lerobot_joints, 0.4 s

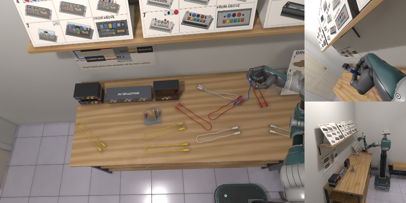R joints -46 46 121 122 89 -81 83, 207 -536 497, 93 25 -26, 26 -97 -1, 1, tips 18 34 106, 19 56 108, 6 45 62, -10 43 55, -22 42 51. Torso joints 734. Base. Camera 534 -114 1276, 8 -42 -91, -100 2 -10
{"j1.pos": -46.1, "j2.pos": 46.5, "j3.pos": 120.7, "j4.pos": 122.0, "j5.pos": 89.1, "j6.pos": -81.1, "j7.pos": 82.6, "grip.pos": 1, "thumb_x.pos": 17.8, "thumb_y.pos": 34.5, "thumb_z.pos": 105.9, "index_x.pos": 18.6, "index_y.pos": 55.8, "index_z.pos": 107.8, "middle_x.pos": 6.4, "middle_y.pos": 44.7, "middle_z.pos": 62.5, "ring_x.pos": -9.7, "ring_y.pos": 43.1, "ring_z.pos": 55.4, "little_x.pos": -22.1, "little_y.pos": 41.8, "little_z.pos": 50.9, "t1.pos": 733.9, "forward.pos": 0.0, "left.pos": 0.0, "turn_left.pos": 0.0}

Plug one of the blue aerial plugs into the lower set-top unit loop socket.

{"j1.pos": -45.5, "j2.pos": 46.0, "j3.pos": 120.1, "j4.pos": 122.3, "j5.pos": 89.0, "j6.pos": -80.9, "j7.pos": 82.3, "grip.pos": 0, "thumb_x.pos": 18.6, "thumb_y.pos": 39.4, "thumb_z.pos": 103.3, "index_x.pos": 19.6, "index_y.pos": 50.5, "index_z.pos": 104.9, "middle_x.pos": 6.4, "middle_y.pos": 44.4, "middle_z.pos": 62.6, "ring_x.pos": -9.8, "ring_y.pos": 43.4, "ring_z.pos": 55.3, "little_x.pos": -21.7, "little_y.pos": 41.8, "little_z.pos": 51.0, "t1.pos": 742.1, "forward.pos": 0.1, "left.pos": 0.1, "turn_left.pos": 0.0}
